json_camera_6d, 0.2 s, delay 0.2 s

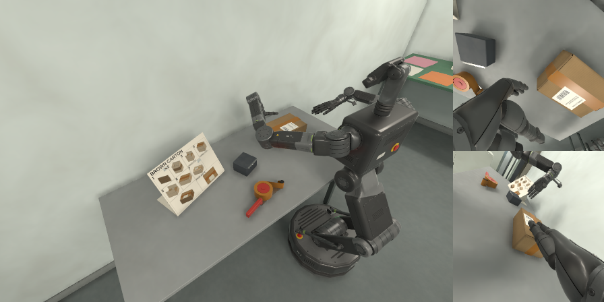R 715 -248 1595, -23 76 61, -95 -4 -31, 31, tips 55 104 74, 27 146 94, 4 154 102, -17 145 97, -41 125 83. L 303 -194 1430, 92 18 35, 33 -84 -43, 96, tips 15 12 123, 21 -105 124, 4 -106 125, -13 -106 122, -28 -104 102. Base. Camera 1876, -8 -74 -67
{"right": {"position": [0.715, -0.248, 1.595], "rotation": [0.215, 0.649, -0.730, -0.950, -0.036, -0.311], "gripper": 0.031, "thumb": [0.055, 0.104, 0.074], "index": [0.027, 0.146, 0.094], "middle": [0.004, 0.154, 0.102], "ring": [-0.017, 0.145, 0.097], "little": [-0.041, 0.125, 0.083]}, "left": {"position": [0.303, -0.194, 1.430], "rotation": [-0.216, -0.511, 0.832, 0.328, -0.840, -0.431], "gripper": 0.096, "thumb": [0.015, 0.012, 0.123], "index": [0.021, -0.105, 0.124], "middle": [0.004, -0.106, 0.125], "ring": [-0.013, -0.106, 0.122], "little": [-0.028, -0.104, 0.102]}, "base": [0.000, 0.000, 0.000]}

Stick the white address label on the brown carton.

{"right": {"position": [0.789, -0.263, 1.580], "rotation": [0.048, 0.671, -0.740, -0.971, -0.144, -0.194], "gripper": 0.031, "thumb": [0.055, 0.104, 0.074], "index": [0.027, 0.146, 0.094], "middle": [0.004, 0.153, 0.102], "ring": [-0.018, 0.144, 0.098], "little": [-0.041, 0.125, 0.083]}, "left": {"position": [0.303, -0.194, 1.429], "rotation": [-0.216, -0.511, 0.832, 0.329, -0.840, -0.431], "gripper": 0.096, "thumb": [0.015, 0.012, 0.123], "index": [0.021, -0.106, 0.125], "middle": [0.004, -0.106, 0.125], "ring": [-0.013, -0.106, 0.122], "little": [-0.028, -0.104, 0.102]}, "base": [0.000, 0.000, 0.000]}
